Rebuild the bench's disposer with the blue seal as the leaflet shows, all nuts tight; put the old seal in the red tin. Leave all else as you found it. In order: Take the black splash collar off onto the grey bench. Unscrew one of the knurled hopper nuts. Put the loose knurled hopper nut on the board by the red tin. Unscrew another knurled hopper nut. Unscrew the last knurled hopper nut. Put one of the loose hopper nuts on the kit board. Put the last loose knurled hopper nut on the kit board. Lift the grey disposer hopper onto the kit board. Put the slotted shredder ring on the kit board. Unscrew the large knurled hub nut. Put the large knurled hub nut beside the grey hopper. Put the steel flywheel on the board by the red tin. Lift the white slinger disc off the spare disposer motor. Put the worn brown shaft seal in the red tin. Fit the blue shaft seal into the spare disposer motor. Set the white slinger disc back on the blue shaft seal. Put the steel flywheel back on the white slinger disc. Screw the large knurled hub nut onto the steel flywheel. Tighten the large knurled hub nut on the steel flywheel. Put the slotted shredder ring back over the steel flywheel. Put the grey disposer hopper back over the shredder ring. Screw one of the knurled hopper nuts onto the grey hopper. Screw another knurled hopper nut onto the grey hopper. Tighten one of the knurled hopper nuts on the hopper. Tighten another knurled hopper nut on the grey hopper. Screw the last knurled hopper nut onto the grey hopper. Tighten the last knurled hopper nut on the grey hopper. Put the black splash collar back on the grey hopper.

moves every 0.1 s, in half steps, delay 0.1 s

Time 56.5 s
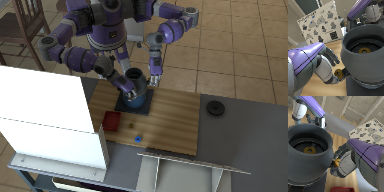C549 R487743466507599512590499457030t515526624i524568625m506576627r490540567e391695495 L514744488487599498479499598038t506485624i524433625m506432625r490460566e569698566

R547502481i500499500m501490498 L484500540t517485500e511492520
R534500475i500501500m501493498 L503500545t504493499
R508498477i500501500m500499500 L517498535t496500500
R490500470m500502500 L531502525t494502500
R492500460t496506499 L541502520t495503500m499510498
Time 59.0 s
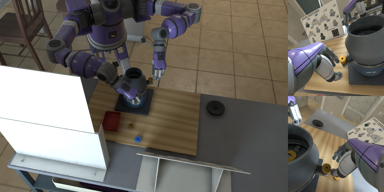C549 R487743455506599513591500458023t512529624i524568625m507567625r490540567e398697493 L522744495487599497478500598025t516474624i523436624m506433625r490460566e574697578

R450500525t502498500e448490512 L486498445i501499501
R495502536t503497501e481488505 L471500475i501496501
R522500542t502497501 L469500493
R523500548 L464500495
R513500546 L463500490t509498501
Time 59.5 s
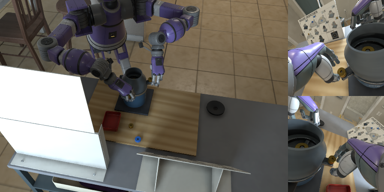C549 R486743464507599512590499457031t515526624i524571626m506573626r490540567e391695494 L516743488487599498478499598033t504480624i524432625m506433625r490460566e570697569

R505500531i500493499 L467500489t513495501
R526502502i500498500m500492498 L476500515t516489500
R548502479m500489498 L488502541t512485499
R536500475 L505502545t503494499e519496533
R508500477i500501500m500499500 L517500535t497500500e517494533
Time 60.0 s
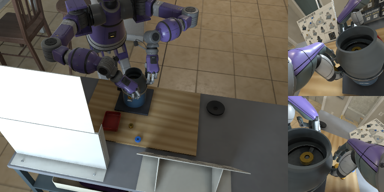C549 R493743463506599513591500458029t518522625i524567625m507566625r490540567e398695493 L513743495487599496479501598028t520471624i524432625m506426626r490460566e570697570

R491500468t498503499m500502500 L531502525t495503500
R490500460t494505499 L541502520m500509498
R498500459t491509498 L541504522i498509499m500510498
R499500467t491514498 L532504517i496514498
R467500491t497512498e473494506 L518502476i497515498m500500501
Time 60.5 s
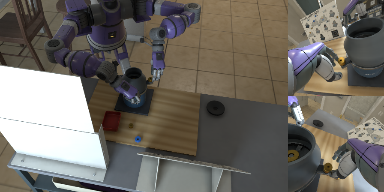C549 R491743455506599513591500458025t512527624i524568625m507568625r490540567e400697492 L521743498487599497478500598026t516474624i523433625m506434625r490460566e575697579

R429500512t501502500e437494513 L507498436i499506499
R450498525t503498501 L486498445i501499500m500498500
R497502534 L471502477i501496501
R522498542t501498500 L469500493
R523500548 L465500493
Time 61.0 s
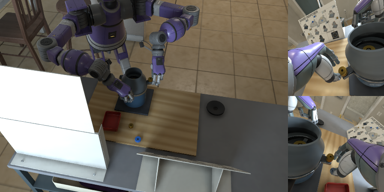C549 R485743462507599512590499457029t515527624i523574626m507568625r490540567e391696494 L517743489487599498478499598030t507477624i524433625m506432625r490460566e571697570

R512502544t500499500i501494499 L463500488t508497501
R506502529i500493499m500497500 L470500487t512494501
R526502504i500498500m500492499 L476500513t515489500e498494498
R547502481m500489498 L486500542t512484499e513492522
R534500475i500501500 L503500545t503493499
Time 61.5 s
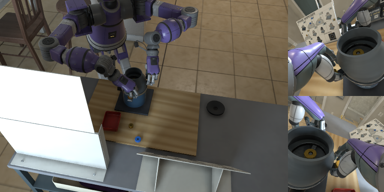C549 R491743464507599513590500457026t515526624i524567625m506568625r490540567e396695493 L511743492487599497478500598026t519473624i524431626m506432625r490460566e570696568

R508500477m500499500 L517498533t497500500
R492500471m500502500 L533500523t495503500
R492500460t496507499 L541502520m499510498
R498500459t491509498 L541504522i498508499m499511498
R505500464t491515498 L533504523i497514498m500505499
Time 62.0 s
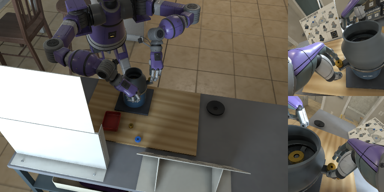C549 R491743456506599513590500457034t515518625i524567625m506568625r490540567e399697492 L519743498487599497478500598031t515473624i525422627m506433625r490460566e574697578

R507500481t497513498 L516502517t500501500i498515497m500499500
Rt501502500 L503500507i499506498
Rt502497500 Li500499500
Rt502496501 Li501496501
R494500501 L501500492
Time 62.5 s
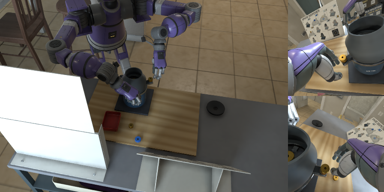C549 R492743454507599513591500458026t514527624i524567625m506568625r490540567e401697492 L521743500487599497478500598026t515474624i523434625m506432625r490460566e575697580

R458500510e458490508 L504500460
R426500519t501500500e425492517 L502500430
R451500529 L486500447
R497500536 L471500479
R520498541 L467500493
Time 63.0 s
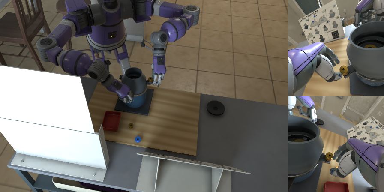C549 R482743459507599512590499457027t515526624i522568625m506568625r490540567e390696495 L519743489487599498478499598029t511476624i524432625m506432625r490460566e571697571

R523500548 L462500494e486492474
R515502549 L463500490t509496500
R507502535i501490499 L470498487t514493500
R525502508m501490498 L479498507t516488500
R543502482i500499500m500486497 L489498533t510485499
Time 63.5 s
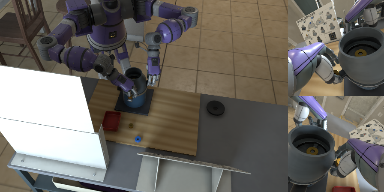C549 R489743466507599513591499457027t515526624i524566625m507570626r490540567e392695494 L511743490487599498479500598028t519474624i524432625m506432625r490460566e568696566

R532500474m500490497 L504500539t501494499
R508500477i499502500m500498500 L518500531t496501500
R490500470m500502501 L531500521
R491500462t496503499i500501500m500503501 L542502518t496503500m500505499
R500500460t495506499 L541502520i499504500m500506499
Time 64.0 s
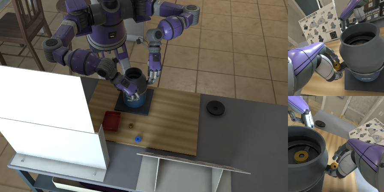C549 R490743459506599513590500457032t518520625i523568625m507567625r490540567e397697493 L517743496487599497479500598030t516473624i526425626m506431625r490460566e573697575

R503500468t495508499 L532502517t499501500i498509499
R472500488t498508499e479496505 L517502482i498510499m500499500e498492498
R442500508t500501500 L504500448i499503499m500499500
R461500520t502498500 L485498453i500499500
R501502533 L470500481
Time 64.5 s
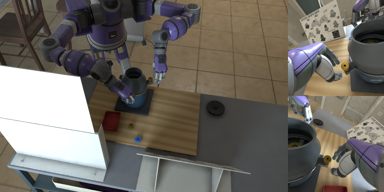C549 R483743457507599513590499457025t514527624i524568625m507567625r490540567e392697494 L520743490487599498479499598026t515474624i523434625m506432625r490460566e572697573

R522498540 L468500495
R522498544 L464500495
R511500538i501495499 L466500487t507498501
R506500527 L472500484t510494501
R521502507i500499500 L483500506t510489500
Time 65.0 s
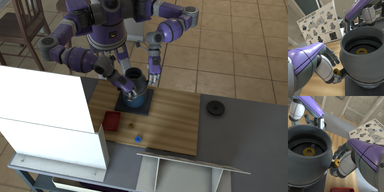C549 R487743466507599512590499457030t515526624i524567625m507574627r490540567e392696494 L512743488487599498479499598034t514481625i524433625m506432625r490460566e568697566

R536502487m500492498 L493500533t506489499
R525500480 L506500539t500497499
R503498478m500499500 L518500529t497501500
R490498470m500501500e504496499 L531500521e517496535
R492500460t497503500 L542502518t498502500m499505499e520498541
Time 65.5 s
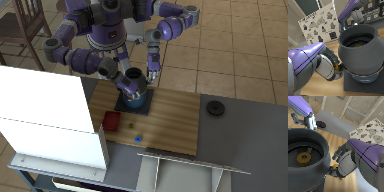C549 R491743461506599514591500458031t519521625i524567625m507567625r490540567e397696493 L515743495487599497479500598030t516473625i525428626m507428626r490460566e572697573

R500498462t494506499 L539502520m499506498e518502539
R500498470t495509499 L530502515i498509499m500502500e512502528
R472500488t498508499 L517500482i499510498m500499500e498496498
R443500506t501501500 L504498448i500503499m500499500
R461502520 L486500456i500499500m500499500
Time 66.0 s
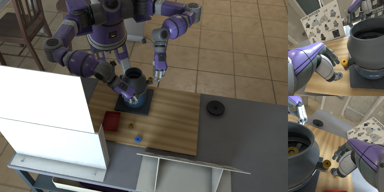C549 R485743456507599513591499458024t513528624i524567625m507567625r490540567e393696494 L521743492487599497479500598026t516474624i524435625m506432625r490460566e573696575

R501502533t502498500 L470502481
R522498540 L469500493
R521498546 L465500493
R509500538 L465500489t507498500
R506500527 L470500485t510494500
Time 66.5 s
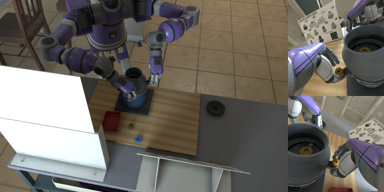C549 R487743465507599512590499457029t515526624i524568625m507573626r490540567e391695494 L514743489487599498479499598035t508482625i523433625m506432625r490460566e569696567

R521502505 L481500505t511489499
R537502485m499493499 L493500531t506489499
R526502478m499495499 L506500539t501496500
R501500478m500499500 L518500531t497501500
R490500470m500501500 L531500521e517494535
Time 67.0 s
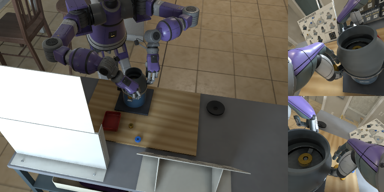C549 R491743463506599513591500458028t517523625i524568625m506566625r490540567e397696493 L513743494487599497478500598027t518472624i523432625m507428626r490460566e571697571

R491500462t497503500 L542502518m500505499
R501500464 L541502520t499501500m500506498
R502500472t499507499 L532502517i498509499
R471500490t500505499 L517500482i499509498m499500500
R443498506t501501500e446496512 L504498446i500502500m500499501
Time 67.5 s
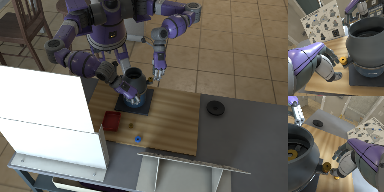C549 R488743456506599513591500458025t514527624i524568625m506568625r490540567e397698493 L522743496487599497478500598026t515474624i523434625m506433625r490460566e574697577

R461500518t501499500e458490510 L484500455i500499500
R501500533 L470500483
R522498542 L468500495i500499500
R520500541t500499500 L465500493
R507502535 L466500487t506499501e482492471
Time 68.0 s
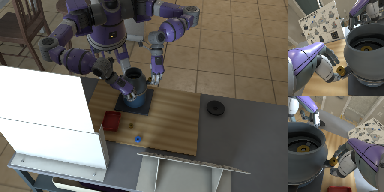C549 R487743463507599512591499458028t515526624i524569625m506570626r490540567e392696494 L516743490487599498479499598032t509479624i523433625m506432626r490460566e570697569

R503502523 L474500484t509494500
R522504503m500493499 L485500506t506490499
R536504487m500491498 L495502534t502493499
R525500480 L506500539t499499500
R501498478m500499500 L516500529t497501500
